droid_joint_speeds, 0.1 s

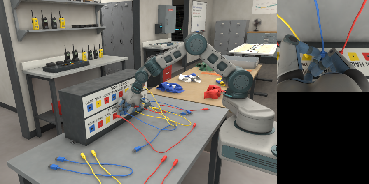R joints 49 -77 43 85 13 27 -26, 686 77 79, 44 1 -90, 62 72 32, 26, tips 0 -25 127, -23 0 98, 0 20 157, -19 0 156. Torso joints 585. Base. Camera -8 963 571, 54 -78 -31, -83 -56 -2

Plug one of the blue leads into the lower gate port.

[0.06, -0.10, -0.08, 0.12, 0.02, -0.03, 0.03, 0.93, 0.000, 0.000, 0.000, 0.000, 0.000, 0.000, 0.000, 0.000, 0.000, 0.000, 0.000, 0.000, 0.000, 0.000, 0.000, 0.00]
